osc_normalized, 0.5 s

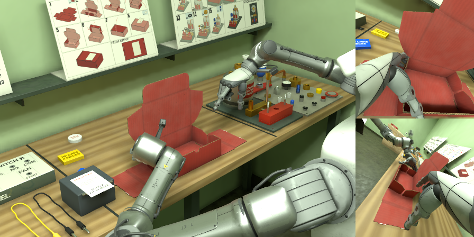R 663 -227 927, 6 23 -97, 23 94 24, 73, tips 9 -10 133, 16 112 134, 6 47 80, -11 43 72. L 678 80 854, 4 -81 -58, -96 -19 20, 104, tips 6 36 117, 25 -134 118, 6 -137 117, -11 -133 118. Base. Camera -261 893 1573, 66 -62 -43, -69 -72 -2

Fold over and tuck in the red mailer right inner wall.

[-0.045, -0.037, -0.154, 0.054, -0.018, -0.075, 0.11, 0.017, 0.101, -0.005, 0.001, -0.117, -0.019, 0.000, 0.000, 0.000, 0.000, 0.000, 0.000, 0.000, 0.000, 0.000, 0.000, 0.000, 0.000, -1.00, 0.000, 0.000, 0.000, 0.000, 0.000, 0.000, 0.000, 0.000, 0.000, 0.000, 0.000, 0.000, 0.000, 0.000, 0.000]
